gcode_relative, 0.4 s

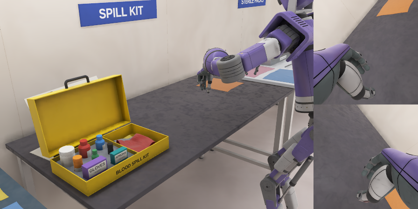R 380 -214 172, 1 0 -100, 83 56 1, 36, tips 15 22 124, 24 72 125, 6 73 125, -10 40 66. L 420 218 167, 0 0 -100, -87 50 0, 42, tips 15 -18 124, 24 -75 125, 7 -75 125, -10 -41 66. Base. Camera -443 1495 649, 65 -67 -35, -73 -69 -4

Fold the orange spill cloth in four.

T1 G91 G1 X0.0 Y0.0 Z0.0 A0.0 B0.0 C0.0 S35.7
T2 G91 G1 X0.0 Y0.0 Z0.0 A0.0 B0.0 C0.0 S41.5
M100 (base) 2.6 -71.2 -0.1
